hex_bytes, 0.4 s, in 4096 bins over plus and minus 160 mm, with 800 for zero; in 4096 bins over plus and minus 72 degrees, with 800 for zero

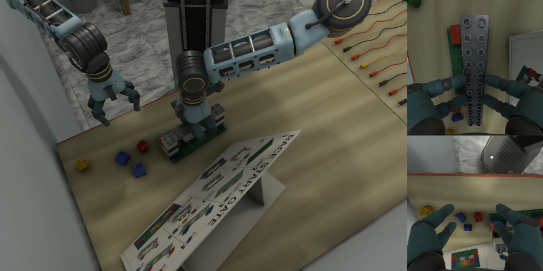R -224 683 450, 9 99 -10, 86 -3 52, 70, tips 19 -43 131, 19 43 131, -19 43 131, -19 -44 131. L -23 712 420, 0 100 0, 58 1 -81, 25, tips 19 21 108, 19 -20 108, -19 -20 108, -19 20 108. Base. Camera 792, 0 88 48, 100 0 0

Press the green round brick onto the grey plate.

80681E8018008008005C98008008008008008008008008008008008008057FE7C1800800800B518008078078007F38008007F38008008107FF800800800
